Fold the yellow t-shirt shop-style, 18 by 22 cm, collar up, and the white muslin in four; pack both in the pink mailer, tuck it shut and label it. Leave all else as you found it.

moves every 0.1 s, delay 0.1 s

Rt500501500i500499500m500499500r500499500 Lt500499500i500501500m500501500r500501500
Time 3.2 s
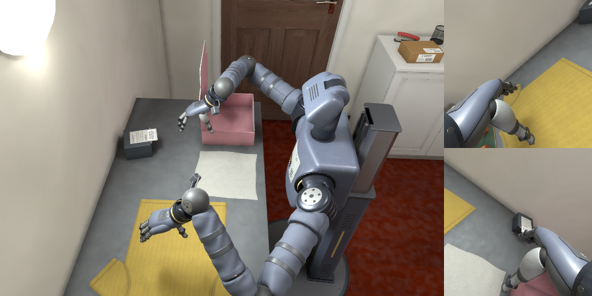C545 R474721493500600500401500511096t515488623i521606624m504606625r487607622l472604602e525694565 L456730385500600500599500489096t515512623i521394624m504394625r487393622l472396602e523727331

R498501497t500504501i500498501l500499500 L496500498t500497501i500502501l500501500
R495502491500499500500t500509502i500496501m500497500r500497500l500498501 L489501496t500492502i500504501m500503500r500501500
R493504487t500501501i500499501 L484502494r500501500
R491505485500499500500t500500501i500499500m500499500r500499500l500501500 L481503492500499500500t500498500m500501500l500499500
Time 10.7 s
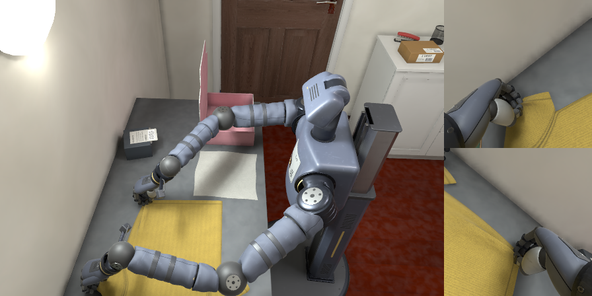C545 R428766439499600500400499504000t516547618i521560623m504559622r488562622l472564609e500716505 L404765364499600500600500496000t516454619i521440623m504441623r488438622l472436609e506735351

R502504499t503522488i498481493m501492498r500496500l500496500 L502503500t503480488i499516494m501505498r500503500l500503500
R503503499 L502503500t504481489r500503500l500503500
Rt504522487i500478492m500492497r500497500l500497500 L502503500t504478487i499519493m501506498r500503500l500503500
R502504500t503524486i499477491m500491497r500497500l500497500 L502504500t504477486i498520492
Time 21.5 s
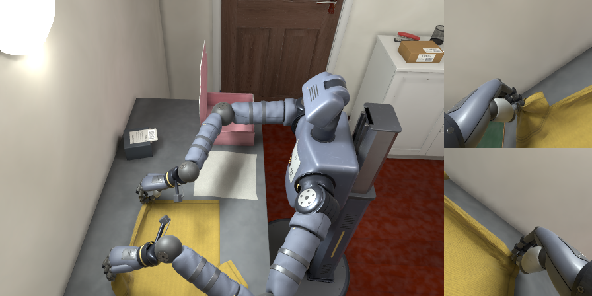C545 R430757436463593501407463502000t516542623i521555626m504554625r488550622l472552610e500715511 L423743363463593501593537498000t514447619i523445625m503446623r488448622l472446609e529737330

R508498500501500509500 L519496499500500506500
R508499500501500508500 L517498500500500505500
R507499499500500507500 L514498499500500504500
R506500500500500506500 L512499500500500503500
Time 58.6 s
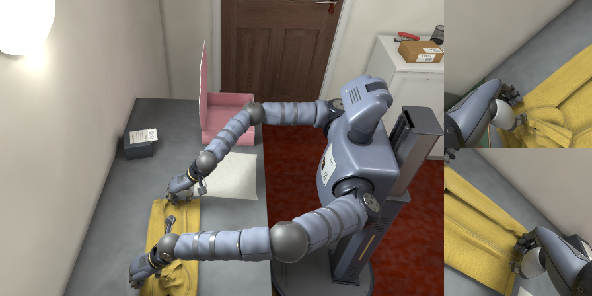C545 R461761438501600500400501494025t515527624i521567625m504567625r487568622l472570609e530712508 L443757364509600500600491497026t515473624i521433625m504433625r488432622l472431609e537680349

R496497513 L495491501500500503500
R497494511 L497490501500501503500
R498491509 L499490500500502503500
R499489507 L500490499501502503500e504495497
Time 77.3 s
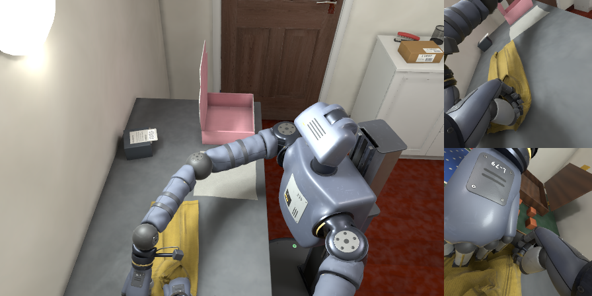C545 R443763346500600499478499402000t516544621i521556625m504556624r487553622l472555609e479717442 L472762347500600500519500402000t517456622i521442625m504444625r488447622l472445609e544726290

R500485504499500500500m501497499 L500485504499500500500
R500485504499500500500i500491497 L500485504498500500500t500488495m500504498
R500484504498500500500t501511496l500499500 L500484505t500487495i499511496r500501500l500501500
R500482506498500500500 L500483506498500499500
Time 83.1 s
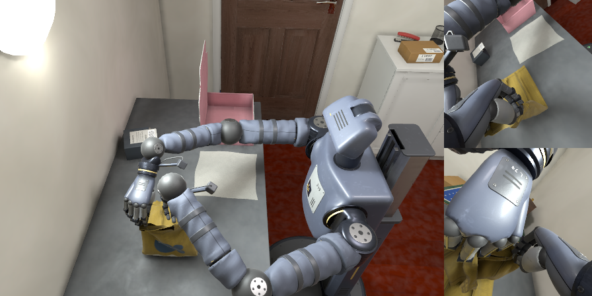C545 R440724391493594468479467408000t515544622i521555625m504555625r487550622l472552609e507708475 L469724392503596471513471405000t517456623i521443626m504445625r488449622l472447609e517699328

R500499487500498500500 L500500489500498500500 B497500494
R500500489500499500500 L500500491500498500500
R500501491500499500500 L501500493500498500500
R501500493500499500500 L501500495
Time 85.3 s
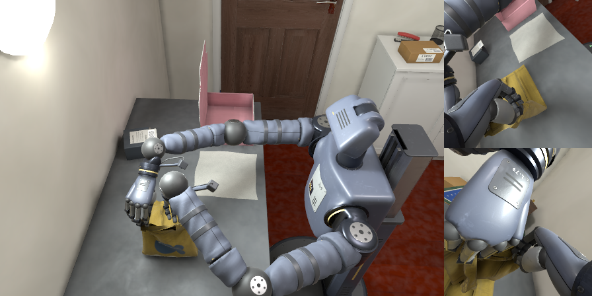C545 R441725392493594467481466408000t515544622i521555625m504555625r487550622l472552609e509706473 L470725393504595469514468406000t517456623i521443626m504445625r488449622l472447609e517699329

R500504516 L500504517497500499500
R500505517500501500500 L500505518497500500500
R499505518 L500506518497501500500
R499506519500501500500 L500507519497501500500
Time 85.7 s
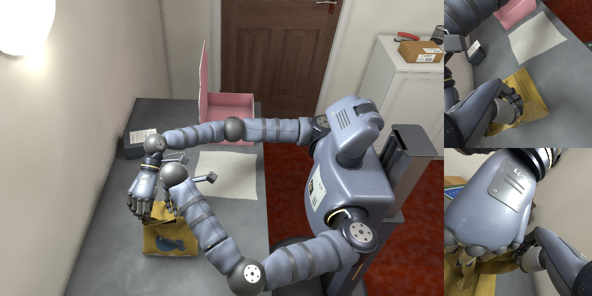C545 R441727399493594467480466408000t515544622i521555625m504555625r487550622l472552609e509709480 L470726401505593465513464407000t517456623i521443626m504445625r488449622l472447609e514699336

R500507519 L500508519497501500500
R500508519499501500500 L500508519497501500500
R500510518e502507518 L500509519497501499500
R500511518e503506516 L500511519497501499500e496499518
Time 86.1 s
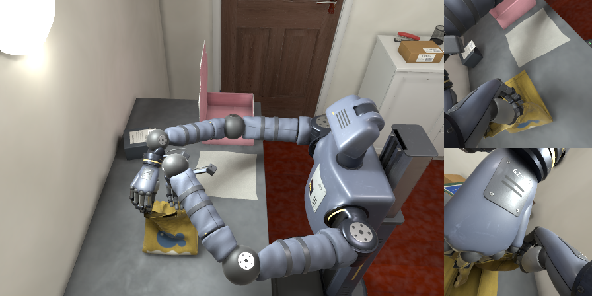C545 R441730407492594466479466409000t515544622i521555625m504555625r487550622l472552609e509712488 L470730409505592460511460409000t517456623i521443626m504445625r488449622l472447609e511699344

R500512518 L500513518497500500500
R500513516 L499513517497500501500
R499515516499500500500 L500515516497501500500
R500515515 L500515515497501499500
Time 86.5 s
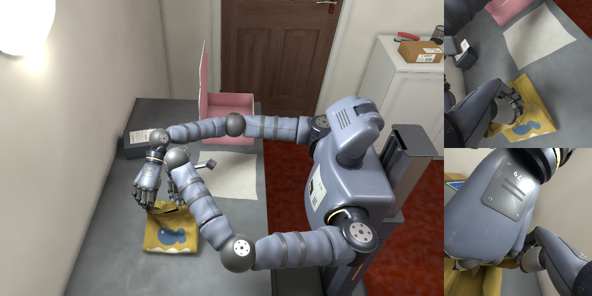C545 R440736415492594466479465409000t515544622i521555625m504555625r487550622l472552609e511716495 L469736416505590456510455411000t517456623i521443626m504446625r488449622l472447609e509699351

R500515515 L500516514497500500500
R500515513 L500515514498500500500
R500516511 L500516512498501500500
R499516510499500500500 L499517511497501500500
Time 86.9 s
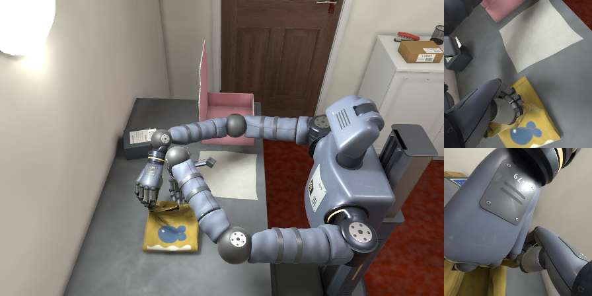C545 R440742421492593465479464409000t515544622i521555625m504555625r487550622l472552609e512721500 L469742423505588452509452413000t517456623i521443626m504446625r488449622l472447609e508702358

R499516510 L499516510
R500516510 L500515510498500500500
R500515508 L500515508498500500500
R500514506 L500515506498500500500
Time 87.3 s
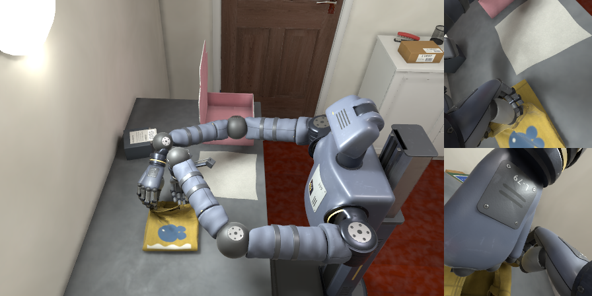C545 R440750425492593464479464409000t515544622i521555625m504555625r487550622l472552609e514726502 L469750427505586449509448415000t517456623i521443626m504446625r488449622l472447609e507705364

R500514505499500500500 L500514505
R500513505 L500512505499500500500
R500512504 L500511504498500500500
R500509503 L500510503
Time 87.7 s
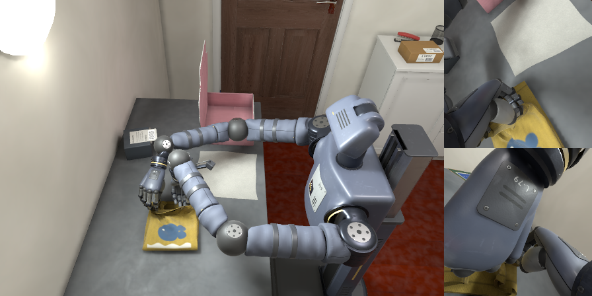C545 R440756428492593464479463410000t515544622i521555625m504555625r487550622l472552609e515729504 L469755429505584447509446416000t517456623i521443626m504446625r488449622l472447609e507708367

R500505502
L500501500
hold
hold
R500501500501500500500t502512495i499490496 L500500501501500500500t500487495i499511496
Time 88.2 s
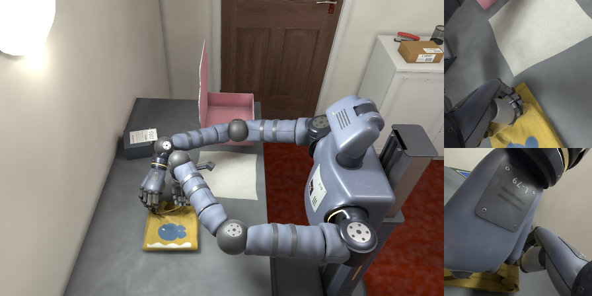C545 R440757428492593464479463410000t515544622i521555625m504555625r487550622l472552609e515731504 L469758430505584446509446416000t517456623i521443626m504446625r488449622l472447609e507709369

R500501501503500500500t501504498i499495498m501499499r500504500l500504500 L500500502503500500500t499495498i499506497m500501499r500497500l500496500
R500501502504500499500t500494501i500501499m500503500r500508500l500506500e499497499 L500500502503500500500t498505501i500501499m500497500r500493500l500494500e500499495
R500501503503500499500t500489502i500505500m500505500r501508500l500508500e498494500 L501501502503500500500t498510502i500498500m500495501r500491500l500493500e500498495
R500501503503500499500t500487503i500506501m500507501r500508500l500507500e499495500 L501500503503500501500t498512502i500495500m500493501r500492500l500493500
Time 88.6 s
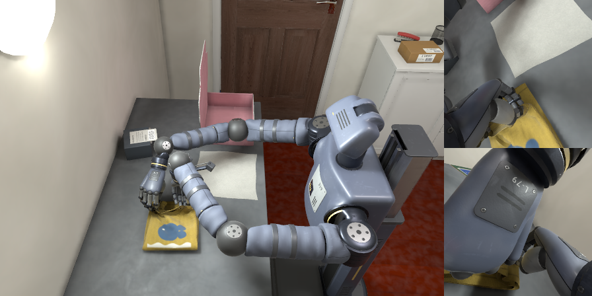C545 R440758429493594467479467408000t515541622i521556625m504557625r487556622l472557609e515730503 L469758430505586449509449415000t516459623i521443625m504444624r488445621l472443609e507709368

R500500503503500500500t500491502i500506501r500506500l500507500e498495500 L500500503504500501500r500495500l500494500
R500501502504500499500t500495500i500504500m500504500r500505500l500506500e498495498 L500500502504500500500t500506500i500495500m500496500r500495500l500494500
R500501502504500499500i500503500r500504500 L500500502504500500500m500497500
R500501502503500499500t500497500i500503500m500503500r500504500l500504500 L500501502503500500500t501503500i500496500m500496500r500496500l500496500
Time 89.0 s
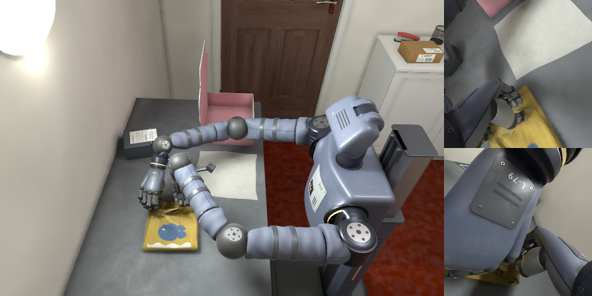C545 R440758430494596472478472407017t515531624i521563625m504563625r488563622l472565609e514728503 L469758432505589454509454412017t514470624i521437625m504437625r488437621l472435609e507709366

R500501503503500500500 L500501503503500500500i500498500
R500500504504500499500 L500500505504499500500r500498500
R500500506504501499500i500501500 L501499506505499501500
R499499508504501499500 L501499507506499501500
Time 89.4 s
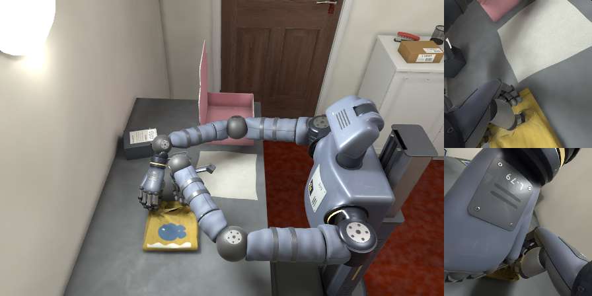C545 R440759432495597477478477405022t515528625i521565626m504565625r487566622l472568609e514726503 L469758434505591459510459409023t515472625i521435625m504434625r488434622l472432609e507711365

R499498510505501499500 L500499509507499501500
R499498510506502498500 L500498510508498501500
R500498511507502498500 L501498510508498501500
R500497512507502498500 L502498511508498501500
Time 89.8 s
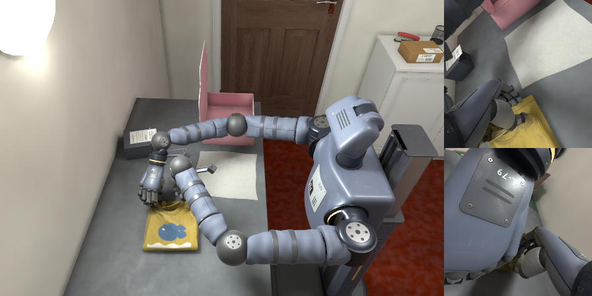C545 R439759437497599485475485404023t515528625i521566626m504565625r487566622l472568609e513723503 L469758438504595469513469406023t515472625i521435625m504434625r488434622l472432609e507713363

R499495512506502499500 L502497512509498501500
R499495512506502499500 L502495512509498501500
R499494511505503498500 L502494511508497501500
R499492510505503498500 L502492509508497501500
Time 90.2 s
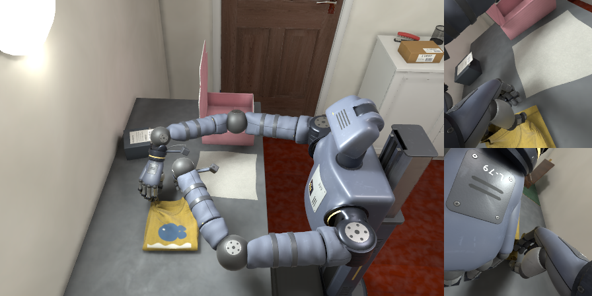C545 R439756442498600495472495404023t515528625i521566626m504565625r487566622l472568609e513720504 L469756444503598482516482403023t515472625i521435625m504434625r488434622l472432609e507715361

R499490509506504498500 L502490508508497502500
R499488506505504499500 L502489506507497502500
R499488504504504499500 L503489504506496501500
R499488503503504499500 L502489503505496501500
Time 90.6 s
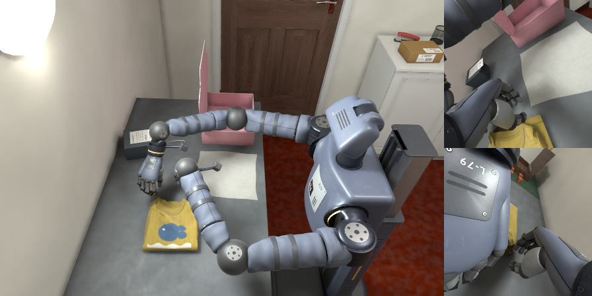C545 R439752446501600502466502406023t515528625i521566626m504565625r487566622l472568609e513715504 L470752447501600493521493403023t515472625i521435625m504434625r488434622l472432609e508716358

R499490501502503499500 L502490502504497501500
R499491500502502499500 L502491501504498501500
R500492500502502499500 L502493500e501497494
R500496500 L501496499501499500500e500495497
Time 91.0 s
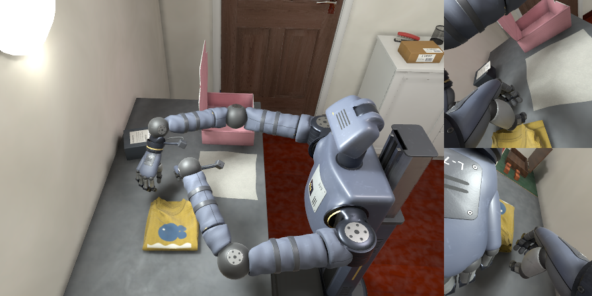C545 R438748447502600506462506408023t515528625i521566626m504565625r487566622l472568609e512712503 L471748448500600499526499403023t515472625i521435625m504434625r488434622l472432609e508716355

hold
hold
hold
R500500499500502500500 L500500493500496500500
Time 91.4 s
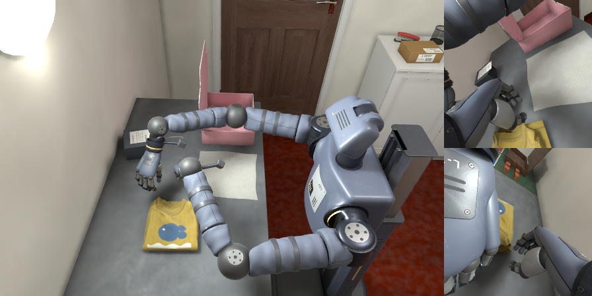C545 R438747447503600506462507408023t515528625i521566626m504565625r487566622l472568609e512711502 L471747448500600500526500403023t515472625i521435625m504434625r488434622l472432609e508715354

R500500497499504501500m500501500e501498504 L499499486500492500500t500501500i500499500l500499500
R500501496499505501500 L497498480500490500500
R500501496499506501500 L497498478500489500500
R500502495498506501500 L497499477500488500500
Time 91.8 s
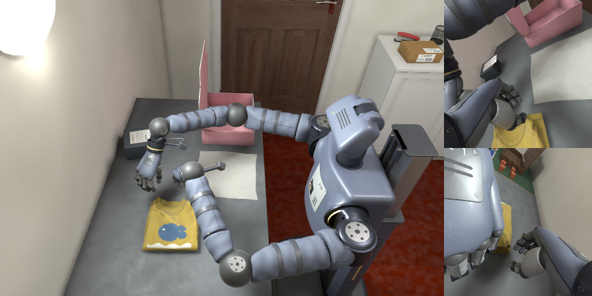C545 R438748446502600505456506410023t515528625i521566626m504566625r487566622l472568609e513710504 L470747442500600500538500407024t515472624i521434625m504434625r488434622l472431609e509714349

R500501495498507501500t500499500i500501500r500501500l501501500 L496498476500487500500r500499500
R500501495498508501500 L495498474500485500500
R500501495498508501500i500501500m500501500l500501500 L495499473500484500500t500501500m500499500
R500502495498508501500t500499500l500501500 L494499472500484500500
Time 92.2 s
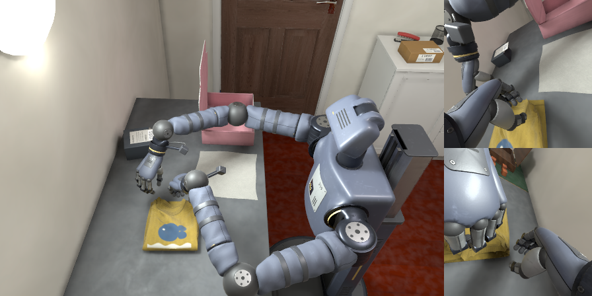C545 R438748444501600502446502416024t515527625i521567626m504566625r487567622l473569609e513711506 L468746431500600500557500418024t515473624i521434625m504434625r488433622l472431609e512713339

R500502495498508501500 L493499472500484500500i500499500l501499500
R500502495499508501500 L493499472500483500500
R501501496499509501500i500501500r500501500 L494500472500482500500l500499500
R502500496499509502500 L494500473500482500500e508493483
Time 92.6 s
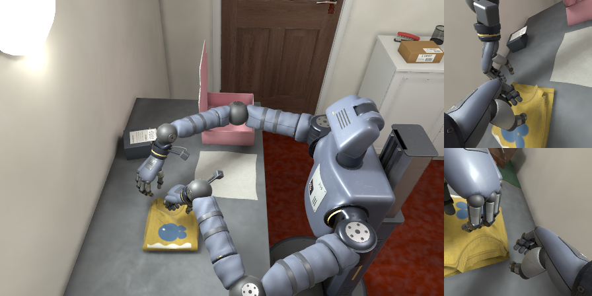C545 R438749441500600500436500423026t515526625i521567626m504567625r487567622l473570609e514712508 L466746418500600500576500435026t515473624i521433625m504433626r488433622l473431609e515713331

R502501496499509502500e502495506 L493500474500482501500t500501500r500499500e507494486
R502501496499509501500 L492500475500482501500
R502500496499509501500t500499500m500501500l500501500 L491501475500483501500
R503501496499509501500 L490501476500483501500
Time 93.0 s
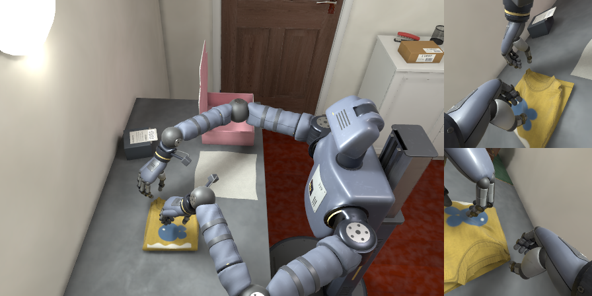C545 R438749439498600498426497433026t515526625i521568626m504567625r487568622l473570609e515711510 L462746407498600501591502458026t515474624i521433625m504433626r487432622l472430609e519711324

R504501496499508502500 L491502478500483501500m500499500l500499500
R504501496499508502500 L490502480500483501500
R504501496499508501500 L490502481500484501500
R504501497499508501500 L490502482500485501500
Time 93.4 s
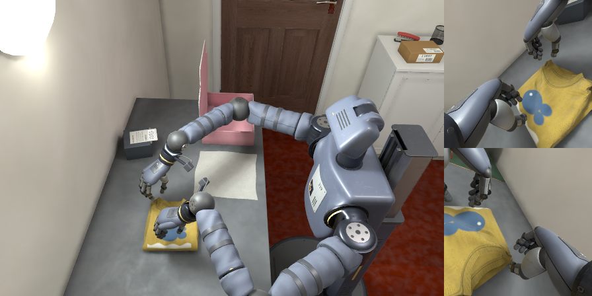C545 R440750438495600497418494443027t515526625i521568626m504568625r487568622l473570609e516710512 L458747397497600501598504483027t515474624i521433625m504432626r487432622l472429609e521712321

R504501497499507501500 L490502483500486501500i500499500
R504500497499506501500 L490502485499488501500
R503500498499506501500 L491503487500489501500
R503500498499505501500 L492502490500490501500
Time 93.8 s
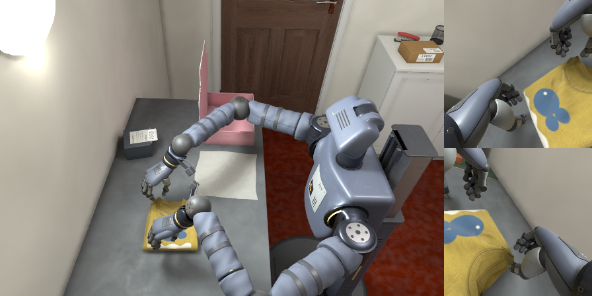C545 R442750436493600496413492452027t515526625i521568626m504568625r487568622l473570609e516710513 L454748390495600500600505503027t515474624i521432625m504432626r487432622l472429609e521712321

R503501498500504501500 L494502491500491500500e498495502
L497500495500495500500e499495501
R501500499500501500500
hold
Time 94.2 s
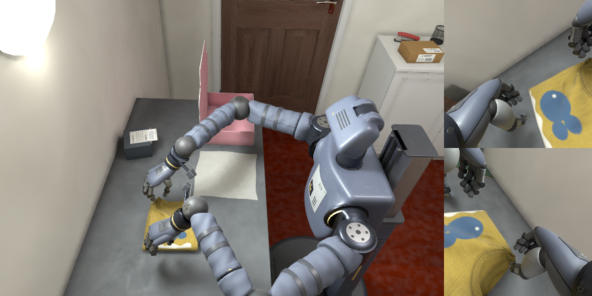C545 R442751436492600496410491457027t515526625i521568626m504568625r487568622l473570609e516709513 L451748387495600500599505513027t515474624i521432625m504432626r487432622l472429609e521711321

L500500500
B499500499
B495500491
B487500476
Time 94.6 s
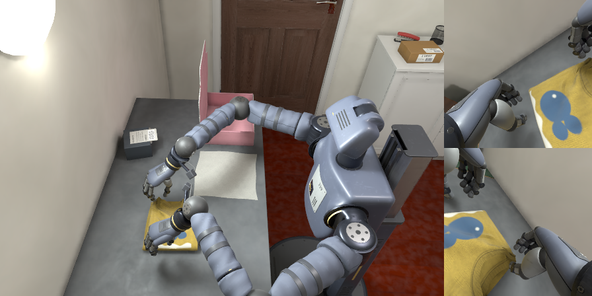C545 R443751436492600496410491457027t515526625i521568626m504568625r487568622l473570609e516709513 L452749387495600500599505513027t515474624i521432625m504432626r487432622l472429609e521711321

R501498502 L501499502 B477501459
R503498504 B469502445
L503497503 B464502437
B462502435
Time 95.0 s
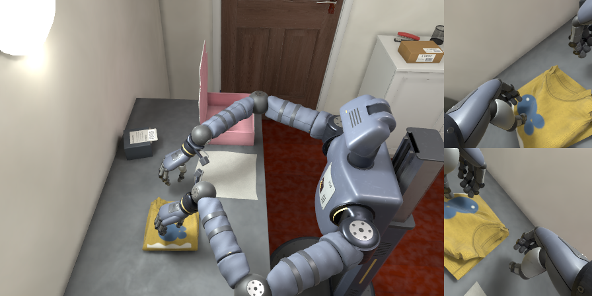C545 R457751458492600497405491470027t515526625i521568626m504568625r487568622l473570609e536709522 L459749408495600500600505499027t515474624i521432625m504432626r487432622l472429609e519711331

B462502435
B465502440
L500500500 B471501451
R499500500 B480501465
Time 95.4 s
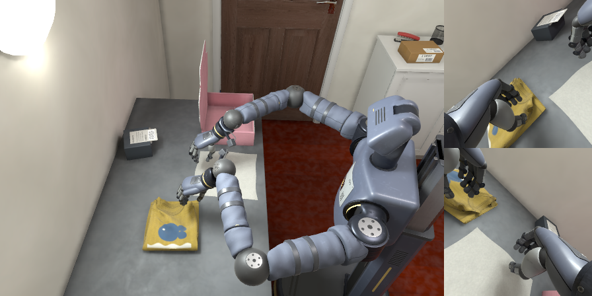C545 R483750484491600499401491488027t515526625i521568626m504568625r487568622l473570609e573710533 L475748435495600501598505480027t515474624i521432625m504432626r487432622l472429609e519711349

B489501481
R497501498 L497502498
R497501498
hold
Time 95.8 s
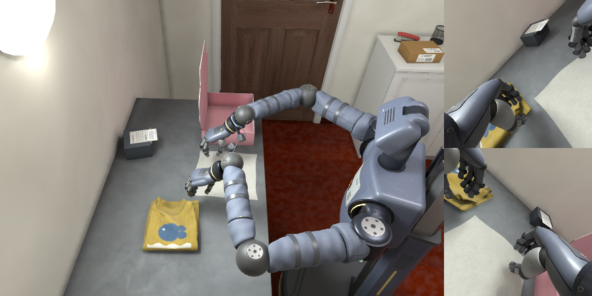C545 R490750490491600499401491493027t515526625i521568626m504568625r487568622l473570609e587710534 L480748441495600501597505476027t515474624i521432625m504432626r487432622l472429609e520711355

hold
L501499500
hold
hold
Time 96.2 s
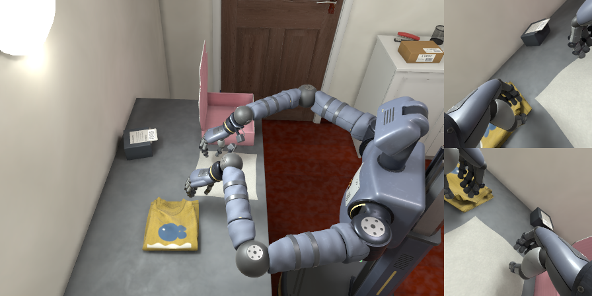C545 R489750489491600499401491493027t515526625i521568626m504568625r487568622l473570609e586710534 L480748441495600501597505476027t515474624i521432625m504432626r487432622l472429609e520711354

hold
R501500500
hold
R499501502 L500501502 B500500500
R498504504 L500503505
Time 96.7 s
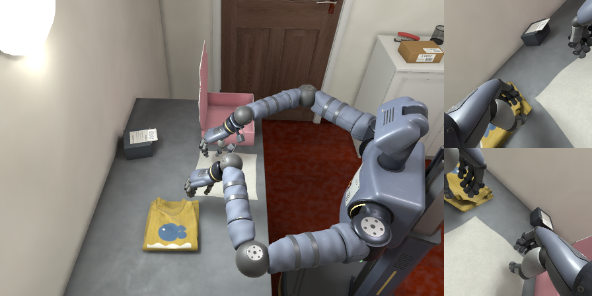C545 R489750489491600499401491493027t515526625i521568626m504568625r487568622l473570609e586710534 L480748441495600501597505476027t515474624i521432625m504432626r487432622l472429609e520711354

R498507506 L500506509
R497509509500499500500 L499508511
R496510511 L499509513
R496510511 L500509513
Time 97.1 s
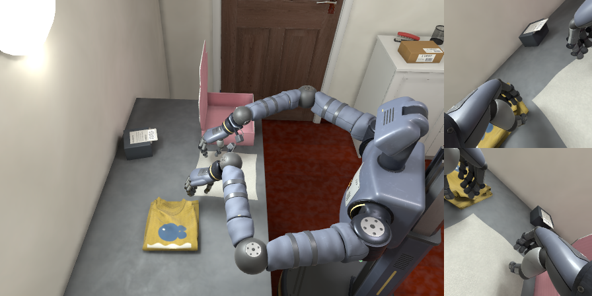C545 R488753492491600499401491492027t515526625i521568626m504568625r487568622l473570609e587711534 L479751444495600502597505476027t515474624i521432625m504432626r487432622l472429609e519712357

R495510511500499500500 L500510513
R495511511 L500511513
R495512511500499500500 L499513513
R494511511 L499514511
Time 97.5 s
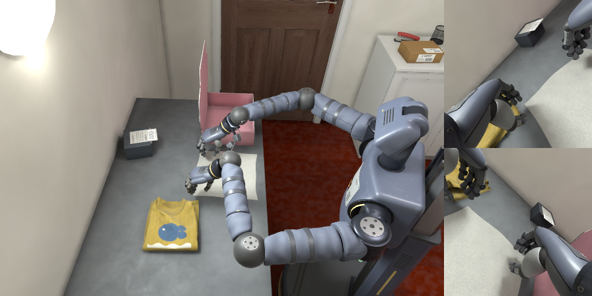C545 R486758497491600499401491491027t515526625i521568626m504568625r487568622l473570609e587714535 L479755450495600501597505476027t515474624i521432625m504432626r487432622l472429609e519715363

R494510510500499499500 L499514509
R494510508500499498500 L500513507
R494508507500500498500 L500512505
R494506506 L500511503
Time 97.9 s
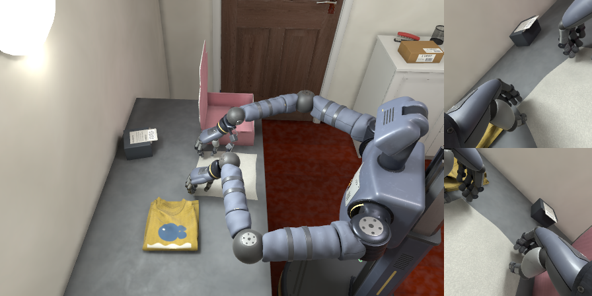C545 R483763501493600499401493490027t515526625i521568626m504568625r487568622l473570609e586717533 L479761454495600501597505476027t515474624i521432625m504432626r487432622l472429609e518718367

R495504504500500499500 L500508502
R498502502
hold
hold
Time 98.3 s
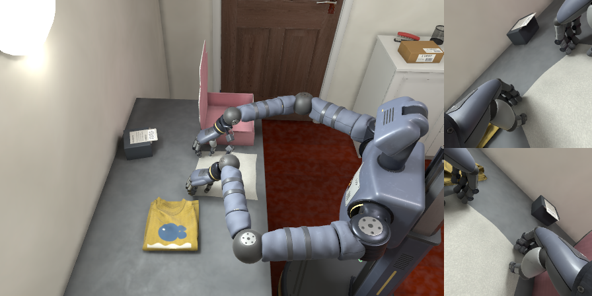C545 R481765503495600499401495490027t515526625i521568626m504568625r487568622l473570609e584717532 L479765455495600502597505476027t515474624i521432625m504432626r487432622l472429609e519720368

hold
hold
R500501500 L500501499
R500502500 L500502499
L500502500
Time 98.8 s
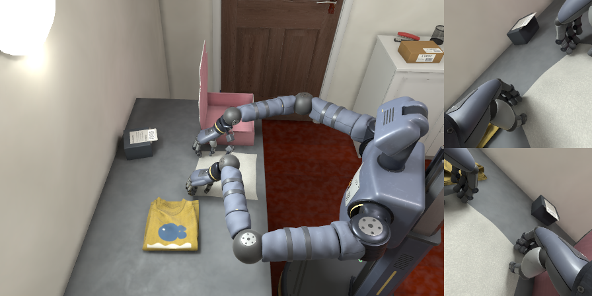C545 R481765503495600499401494490027t515526625i521568626m504568625r487568622l473570609e584718532 L479765455495600502597505476027t515474624i521432625m504432626r487432622l472429609e519720368

R500502500 Lt500501500
R500503500
Rt501504499i500498499m500499499r500494500l500494500 L500503500t500497500i500501500m500501500r500506500l500506500
R501503500t501508498i500495499m500498499 L501503500t501492498i500503499m500503499
R502503500t501512497i500494498m500497499l500495500 L502503499t501488497i500506499m500504499
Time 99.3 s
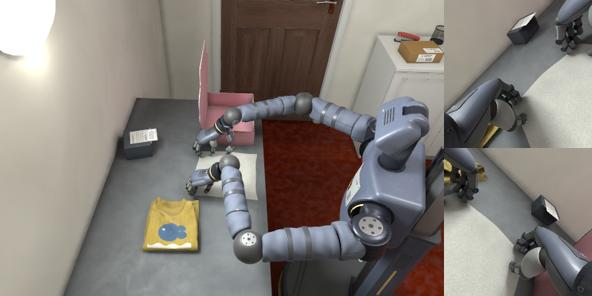C545 R482765503495600499401495490025t515528624i521567625m504568625r487565622l472567609e584718532 L479765455495600502597505476026t515473624i521432625m504432625r487435622l472432609e519720368

R502503500t501513497i500493499m500497500 Lt502486496i500507498m501504498
R502502500t501507499i500497500m500498500l500499500 L502501500t501493498i500504499m500502499l500501500
R502501501t499492503i500503502m500500501 L503500500t500494498i500504499m500503499r500501500l500502500
R502501501t499495502i500502501m500500501r500497500l500498500 L502501500m500502500
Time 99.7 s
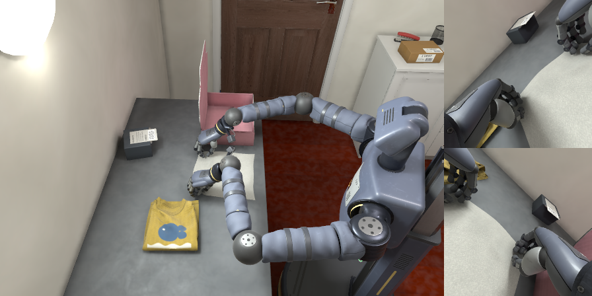C545 R482766503495600499401494490008t516540621i521560624m504565624r487562622l472564609e585718532 L480766455495600501597505476007t516460621i521439623m504436624r488438622l472436609e519720368

R502502500t500503499i500497499m500497500l500497500 L502501499t500497500m500502500r500502500
R502503500t501510497i500493498m500495499r500497500l500497500 L502501500t500498500i500502500l500501500
R503503500 L502502500t500498500m500502500r500502500l500501500
R503503501i500496499m500497499r500498500l500499500 L502502500t500497499i500502500r500502500l500502500
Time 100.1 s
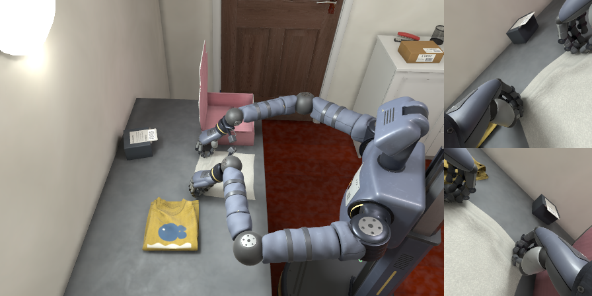C545 R483766503494600499401494490001t516543621i521557624m504561624r487559622l472561609e586718533 L481766455495600502597505476002t516457620i521442623m504439623r488440622l472437609e519720367

R502503501t500503499i499497499m500498500r500498500l500498500 L502503499
R502503501t500500501i500498500m500499500 L502503499t500498500i500502500m500502500r500502500l500502500
R502503501t499493504i500501502m500498502r500494500l500495500 L503503499
R502503501t499494504l500495500 Lt500498500m500502500
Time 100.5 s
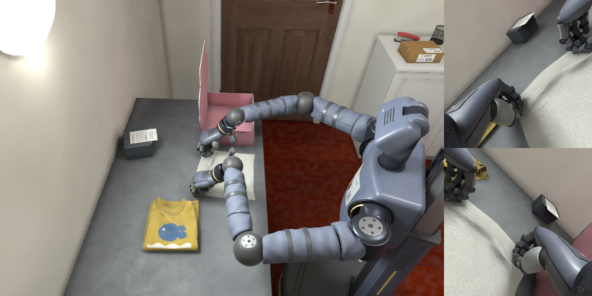C545 R484766503494600499401494490000t516544621i521556624m504559624r487557622l472559609e586718534 L481766454495600502597506476000t517455620i521443623m504440623r488442622l472440609e519721367

Rt499497502i500499501m500497501r500494500l500495500 Lt500497499i500502499m500503500r500501500l501502500
Rt499499502i500497501m500496501r500494499l500494500 Li500503499r500501500
Rt499500501i500496500m500495500l500495500 L500504500
Rt499501501i500495500m500495500l501496500 Lr500501500l500501500
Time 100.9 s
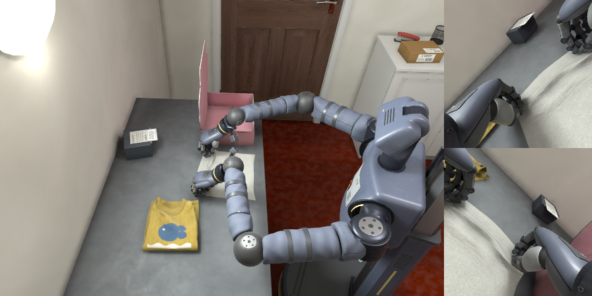C545 R485765503494600499401494490000t515543624i521555626m504555626r487549622l472552609e587718534 L482766454494600502597506476000t517454620i521443623m504442623r488443622l473442609e519721366

Rt500503501i500494499m500494500 Lr500501500
Ri500493499m500495500r500499500
Rt500503500i500493498m500494499
Rt500508497i499491497
